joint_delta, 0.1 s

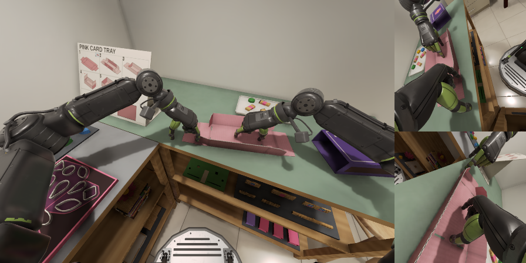R joints 70 62 -62 111 96 -67 -38, 457 -204 815, 21 -5 -98, 20 98 -1, 52, tips 13 2 124, 12 94 124, 6 44 73, -10 41 65, -21 39 59. L joints 85 34 -73 100 102 -76 -25, 429 46 843, 0 10 -99, 2 99 10, 52, tips 15 -1 124, 15 -93 125, 6 -43 74, -10 -40 66, -21 -39 60. Torso joints 232. Base. Head 0 45. Camera 99 0 1204, 71 0 -70, 0 -100 0

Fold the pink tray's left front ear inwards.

R495489482493478489506501t503499500i504499501m500500500r500500500l500500500 L500459501426496490466499t500499500i500500500m500500500r500500500l500500500 T501 B500500500
